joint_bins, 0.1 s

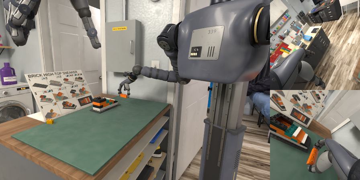R joints -48 12 65 121 28 -67 34, 108 -624 94, 2 -1 -100, 29 -96 2, 60, tips 15 8 125, 24 83 126, 6 82 125, -10 42 58, -22 40 53. L joints 88 21 -65 91 54 -98 60, 606 53 398, 0 0 -100, -100 0 0, 96, tips 15 12 123, 21 -106 124, 4 -106 125, -13 -107 122, -28 -104 102. Torso joints 828. Base. Camera 651 352 371, -54 -82 -21, -84 54 2

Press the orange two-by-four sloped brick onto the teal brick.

137 139 122 126 125 121 131 120 128 128 128 128 128 128 128 128 128 128 128 128 127 129 127 128 128 128 128 128 128 128 255 128 128 128 128 128 128 128 128 128 128 128 128 128 128 128 128 128 128 128
